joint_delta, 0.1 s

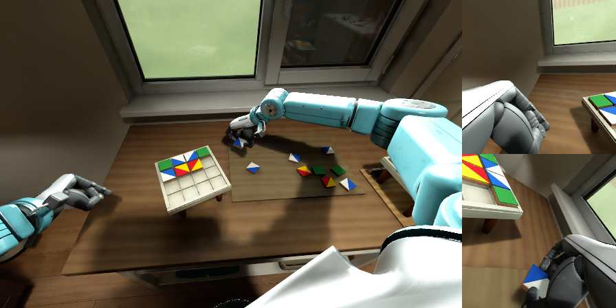R joints 73 58 -78 90 73 -45 6, 571 -299 861, -2 -2 -100, 88 47 -2, 20, tips 17 22 107, 17 70 108, 6 43 69. L joints 80 57 -89 126 30 -53 108, 503 127 938, 13 -54 -83, -98 -18 -4, 0, tips 21 -44 80, 18 -47 124, 6 -43 74. Torso joints 284. Base. Head -28 47. Camera 148 -37 1338, 60 -32 -73, -47 -88 0

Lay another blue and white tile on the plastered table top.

R525481508630335385800485t500506498i501493498m500500497 Lt501499500i500500500m500500500 B500500500 E499500
